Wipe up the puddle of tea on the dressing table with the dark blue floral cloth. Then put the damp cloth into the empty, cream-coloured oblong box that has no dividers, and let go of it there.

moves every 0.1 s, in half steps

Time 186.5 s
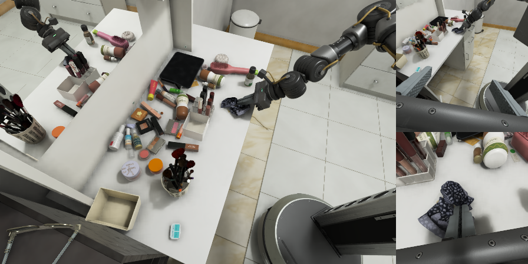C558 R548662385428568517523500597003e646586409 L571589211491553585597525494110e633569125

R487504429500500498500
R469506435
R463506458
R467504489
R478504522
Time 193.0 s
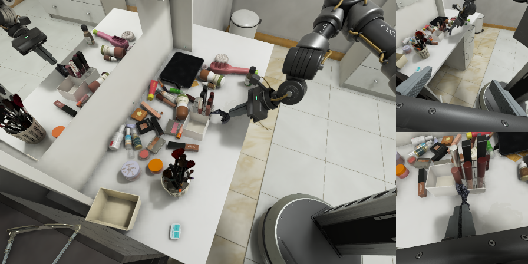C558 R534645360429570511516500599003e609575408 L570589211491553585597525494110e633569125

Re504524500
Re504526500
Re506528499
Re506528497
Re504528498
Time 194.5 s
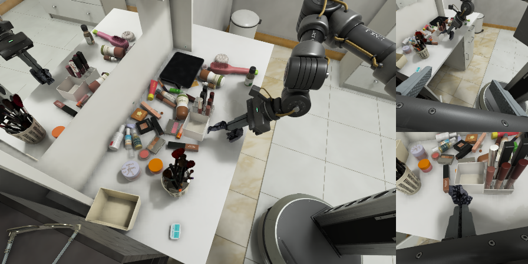C558 R531641343428570503504500600003e590578401 L571589211491553584597525494110e633569125

R496496482
R496496482500496500500
R498496482
R498496482500496500500
R496498478500496500500
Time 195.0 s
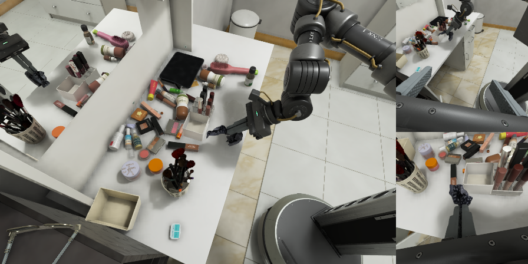C558 R530640338428570501501500600003e584576398 L571589211491553585597525494110e633569125

R496498478500496500500
R494494481500496500500
R487486455500490502500e450438463
R481478417500482502500e416394424
R476466390500476502500e394368388
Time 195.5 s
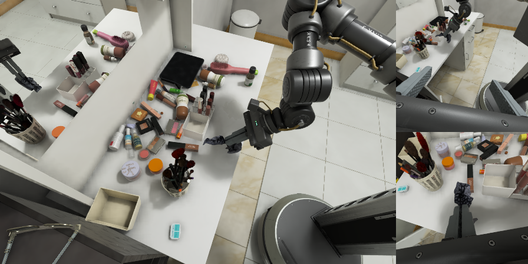C558 R527637324428569493491501600003e573567389 L571589212491553584597525494110e633569125

R480466383502476502500e407388379
R484474387502476500500e432452403
R481474393500476500500e450494429
R474472400498480500500e459506438
R468470403498486500500e463494433
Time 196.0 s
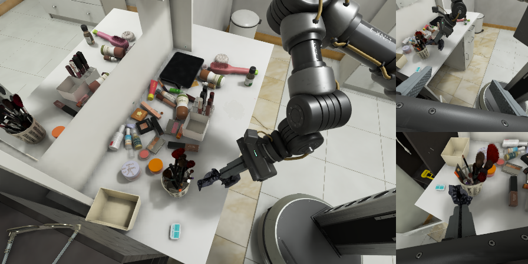C558 R520629295430569480472500596003e554552363 L571589211492553584597525494110e633569125

R464470407
R463470415
R469476439
R476482462
R477484472498502500500
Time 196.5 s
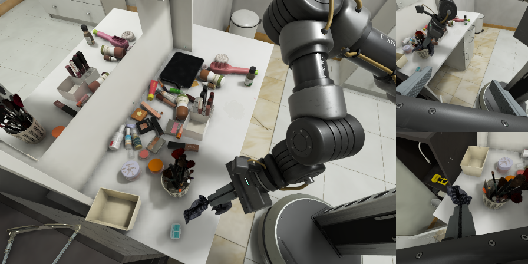C558 R512623277430569479470500595003e548546346 L571589211491553585597525494110e633569125

R470484467
R449480457500502502500e494488462
R427478453502506502500
R409480471500514500500
R397488499500524498500
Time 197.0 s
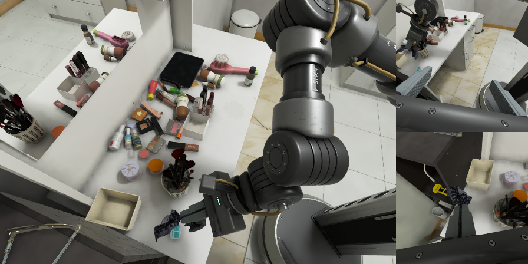C558 R493618268429569485478499598003e545544336 L571589210491553585597525494110e633569125

R392496521500528498500
R397504533500528498500
R403504536500528498500e491512467
R415504535500526498500e492510463
R438502527500518500500
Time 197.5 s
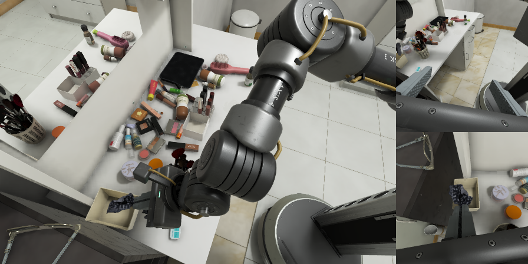C558 R468619276430571502503500600003e543548326 L570589211491553585597525494110e633569125

R463502516500510502500
R483500512502506500500
hold
hold
hold
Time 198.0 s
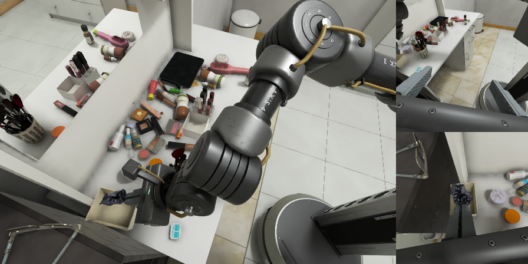C558 R464619277430571505506499600003e542549324 L570589211491553585597525494110e633569125

R500500500
hold
hold
hold
hold
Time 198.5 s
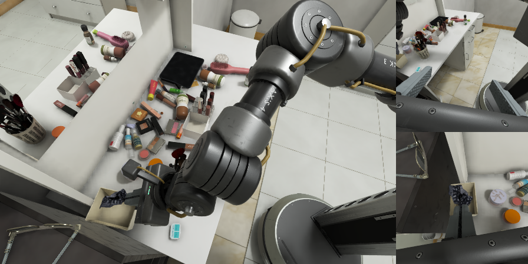C558 R464619277430571505506499600003e542549324 L570589211491553585597525494110e633569125

hold
hold
hold
hold
hold
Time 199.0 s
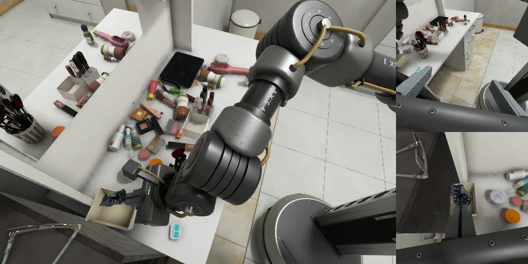C558 R464619277430571505506499600003e542549324 L570589211491553585597525494110e633569125

hold
hold
hold
hold
hold
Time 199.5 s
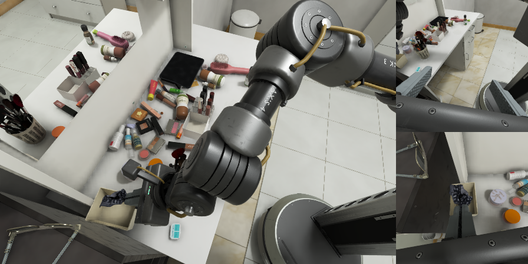C558 R464619277430571505506499600003e542549324 L570589211491553585597525494110e633569125

hold
hold
hold
hold
hold
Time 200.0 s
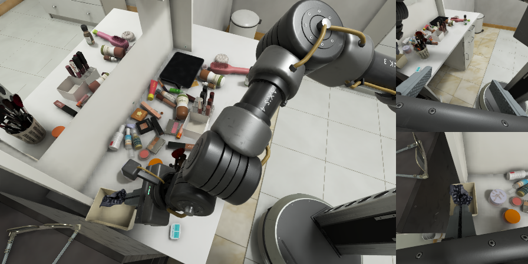C558 R464619277430571505506499600003e542549324 L570589211491553585597525494110e633569125

hold
R490504501500502500500
R476512501498506500500
R456526503498510500500
R438538504500514500500
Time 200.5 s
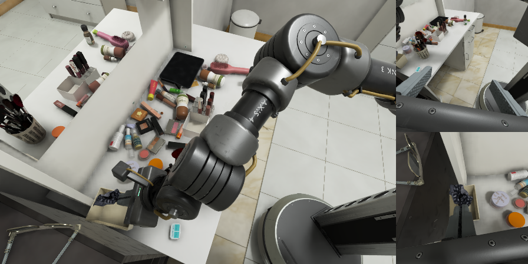C558 R457623278430571508512500599003e541552320 L571589211491553584597525494110e633569125

R434548503500516500500
R442554502500514500500
R462558502500508500500
R482558500
R496560500
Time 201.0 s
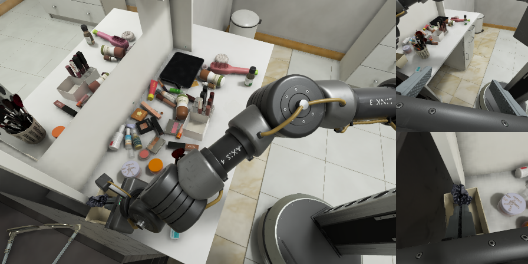C558 R447637278432572514520500598003e539567305 L570589211491553585597525494110e633569125

R504562500
R504556500
R498546500
R492534501
R490522501
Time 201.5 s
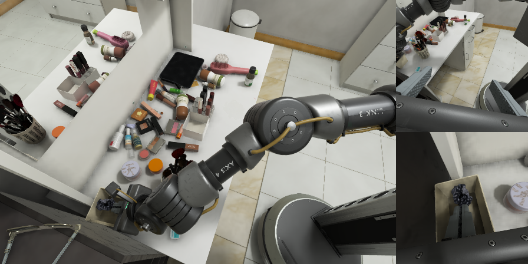C558 R446651278432572514520500598003e539576303 L570589211491553585597525494110e633569125

R492510503
hold
R500500500
hold
R502500500500502500523
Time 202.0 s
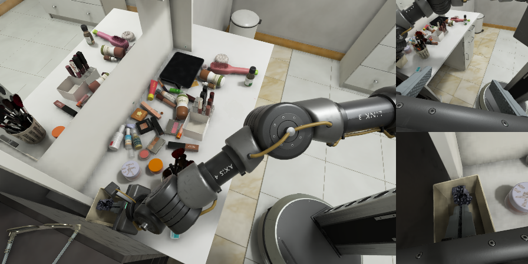C558 R445652279432572514520500598003e540578302 L570589211491553585597525494110e633569125

hold
hold
hold
hold
R502492500
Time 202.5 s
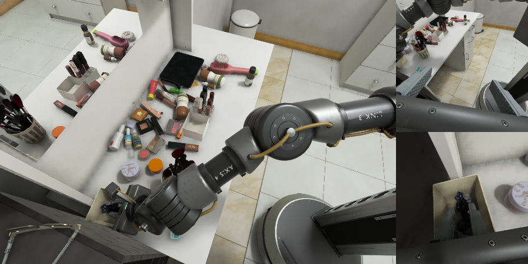C558 R445652278432572514520500598026e540578301 L570589211491553585597525494110e633569125

R506484499
R514472499
R520460496500500500503
R524456496
R526454495500500500514
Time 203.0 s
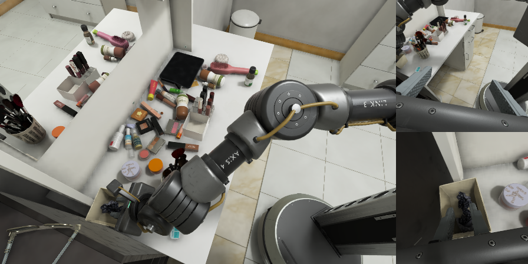C558 R450643277432572514520500598035e539571306 L570589211491553585597525494110e633569125

R532450495
R539442492500500500515
R547434491
R553430490500500500513
R553434490
